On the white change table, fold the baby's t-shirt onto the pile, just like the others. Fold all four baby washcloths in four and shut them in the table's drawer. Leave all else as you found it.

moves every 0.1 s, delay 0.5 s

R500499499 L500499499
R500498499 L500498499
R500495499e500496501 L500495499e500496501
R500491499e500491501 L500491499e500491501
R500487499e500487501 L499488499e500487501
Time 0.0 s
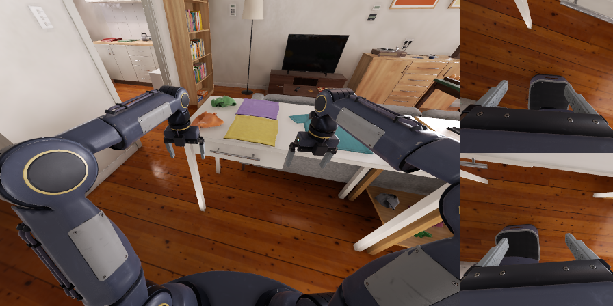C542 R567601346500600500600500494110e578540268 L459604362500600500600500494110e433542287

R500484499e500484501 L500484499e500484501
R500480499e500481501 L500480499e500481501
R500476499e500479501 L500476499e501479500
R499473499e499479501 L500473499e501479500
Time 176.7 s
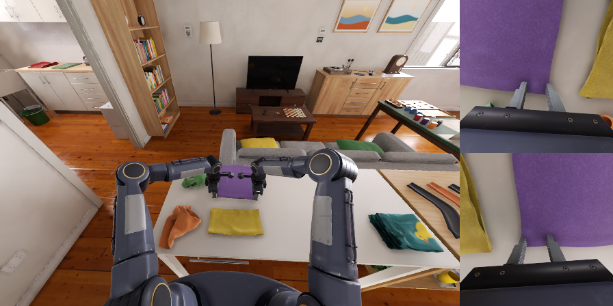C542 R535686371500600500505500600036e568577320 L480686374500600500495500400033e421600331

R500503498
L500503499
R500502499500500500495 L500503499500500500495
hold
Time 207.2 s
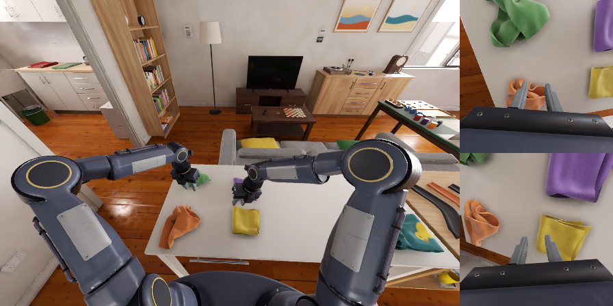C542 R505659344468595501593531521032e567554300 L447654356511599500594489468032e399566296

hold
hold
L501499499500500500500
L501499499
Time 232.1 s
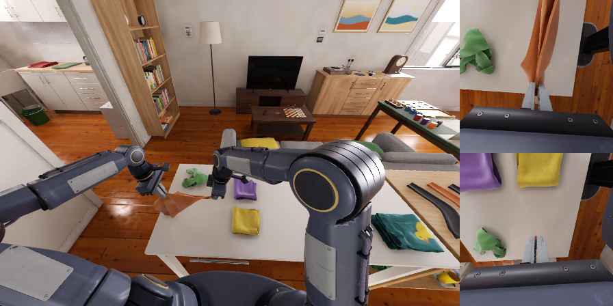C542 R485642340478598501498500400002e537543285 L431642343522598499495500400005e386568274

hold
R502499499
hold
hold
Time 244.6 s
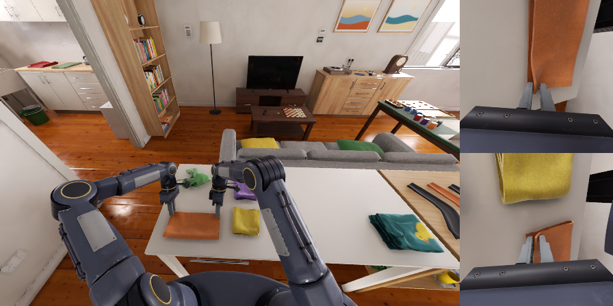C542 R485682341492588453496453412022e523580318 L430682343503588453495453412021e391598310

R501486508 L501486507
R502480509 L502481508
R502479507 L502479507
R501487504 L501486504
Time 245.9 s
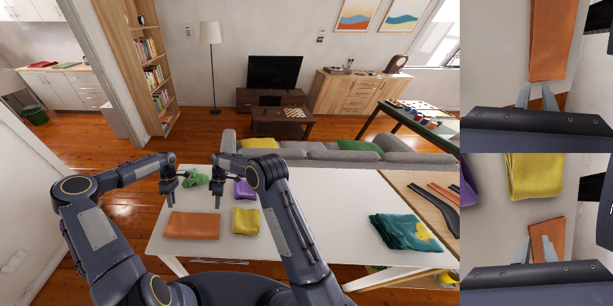C542 R485672346492588453496453412022e524578317 L430672348503588453495453412021e394593311

R509493502506494502500 L503497495506485505504
R510493503506495503500 L503497495505485505500
R510493503505495503500 L502498495505486505503
R510493503505494503500 L502498494506486506500
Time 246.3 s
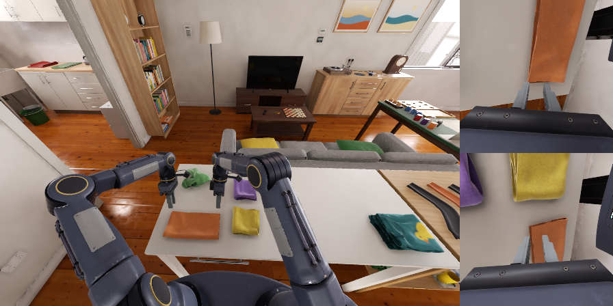C542 R488670348493590458503458409022e526574315 L430671347504591458510458410030e392590308

R510493503506494502500 L502499494506486506504
R511493502506495502500 L502499494505486505500
R510493502505495502500 L502499495505486505503e499491492
R510493503505495503500 L502499495506486505500
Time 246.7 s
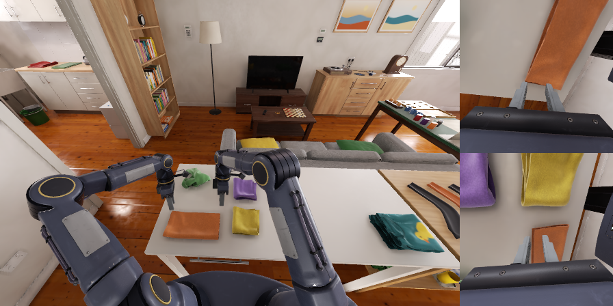C542 R491668349492593464511465407022e530569313 L431671346505594466531466411038e391584303

R510494503505494503500 L502499494506486505503
R511494503506494502500 L502499494505486505500
R512494503506495502500 L502499494505485505500
R512494502505494503500 L502500493504485503500
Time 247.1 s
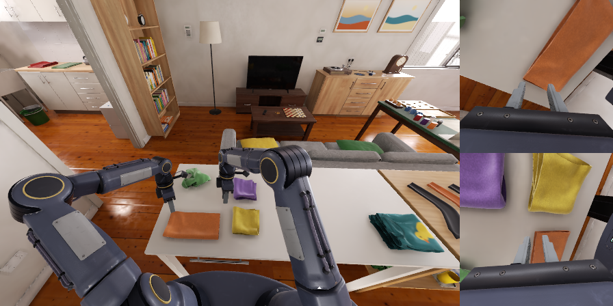C542 R495665351492596472520474406022e534564311 L432671344503597475552477418045e391578299

R512494503506493503500e515494496 L503500493504485502500
R512494503506493502500e515494495 L503501492503484501500
R512494502506492502500 L503502491503484501500
R513494503506492503500 L502503491503484501500
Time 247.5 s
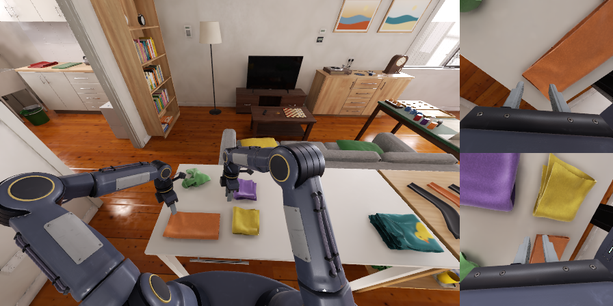C542 R500662352491597479529482406022e538560308 L432671342500599484570488430048e393573295

R514494502506493503500 L503504492503484501500
R513494502506493502500 L503505492503485501500e500497497
R513494502506492502500 L502506493504484501500
R513495502506492503500 L502507494504484501500
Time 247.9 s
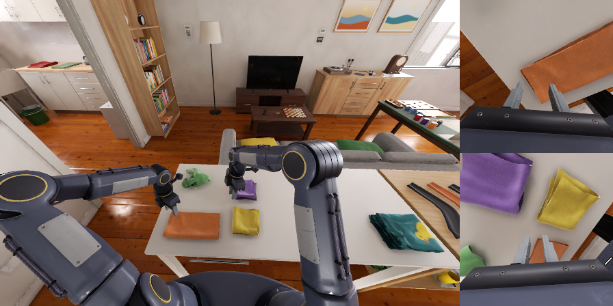C542 R504660354489598486539492408022e544557306 L433671339501599489585494448048e394568292

R514495502505493503500 L503509494503485501500
R513495502505494502500 L503511495502487501500
R512496502504494501500 L502514497502490501500
R510496501503495501500 L501518498501494500500
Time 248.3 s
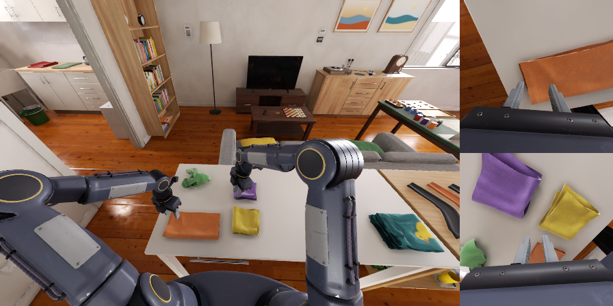C542 R510658355486599494550502413022e550554303 L434674335501600494595497470048e395566290

R508497500501497501500 L501517498
R505498500 L501510499
L501503499
hold
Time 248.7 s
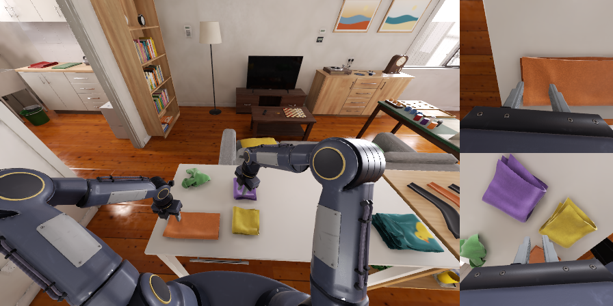C542 R516655357483598501560511421022e556552300 L434680334500600499600500493048e396566293

hold
hold
L500501499
hold
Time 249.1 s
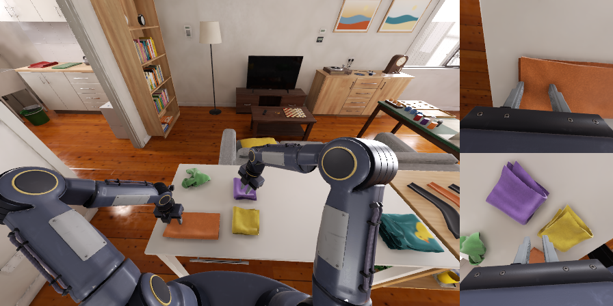C542 R518655357482598501562512422022e558552300 L435685333500600499600499495047e396569296

L501501499
L501502499
hold
L500501499501500500493
hold
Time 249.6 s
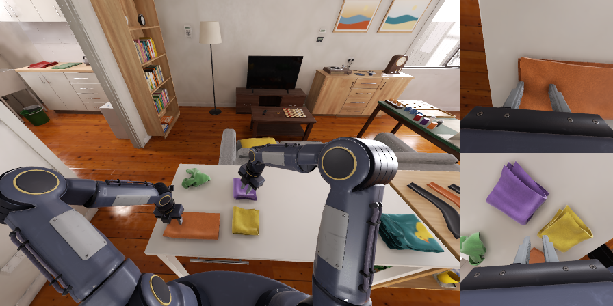C542 R518655357482598501562512422022e558552300 L434685333501600499600499495047e396569296

L500502499
L501502499500500500504
L501502499500500501505
L500502499
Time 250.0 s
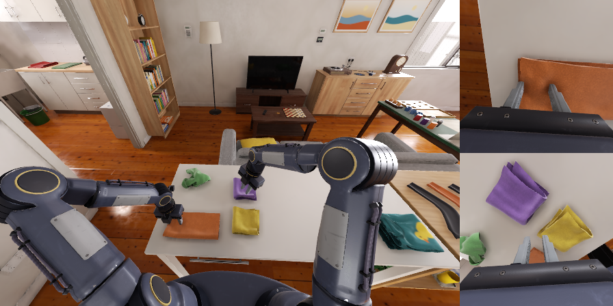C542 R518655357482598501562512422022e558552300 L434685333501600500600499495047e396569296

L500502499499500500492
hold
L501502499500500500500
hold
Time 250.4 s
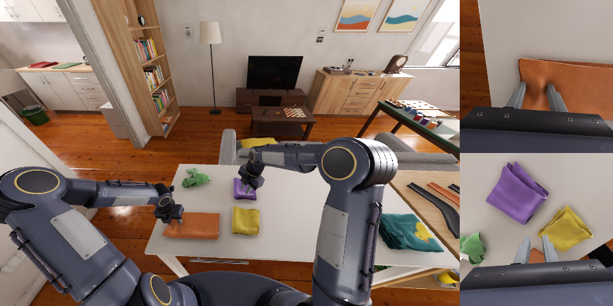C542 R518655357482598501562512422022e558552300 L435685334500600500600500495041e396569296

L500502499500500500493
hold
L500502499
hold
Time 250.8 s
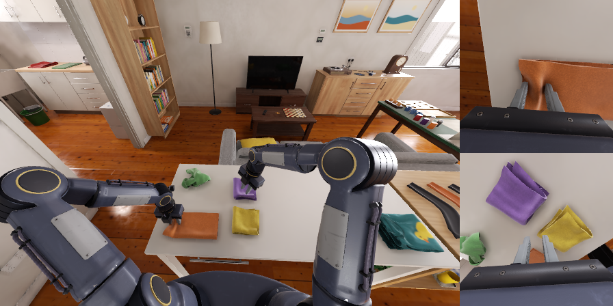C542 R518655357482598501562512422022e558552300 L435685334500600499600500495033e396570297

L501502499500500500493
hold
L501502498500500500492
hold
L501502499500500501493
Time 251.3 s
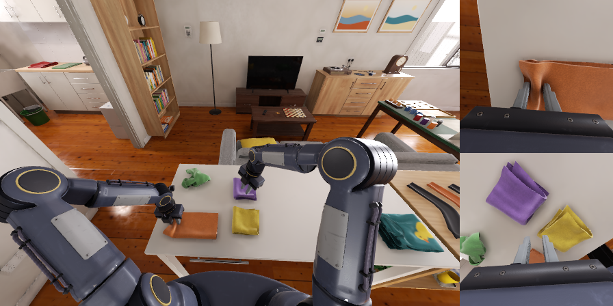C542 R518655357482598501562512422022e558552300 L435685334501600499600499495026e396570297

L501502499500500501493
L501502498500500500495
L501502498500500500495
L501502499500501500495
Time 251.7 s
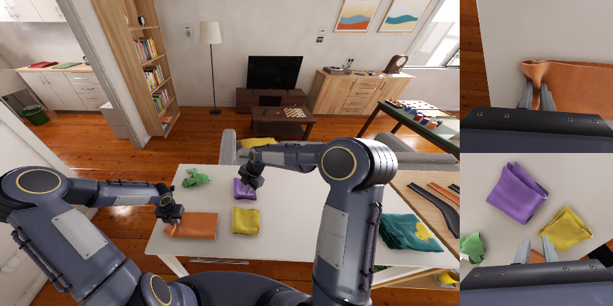C542 R518655357482598501562512422022e558552300 L435685334501600500600499495013e396570297

hold
L501502498
hold
hold
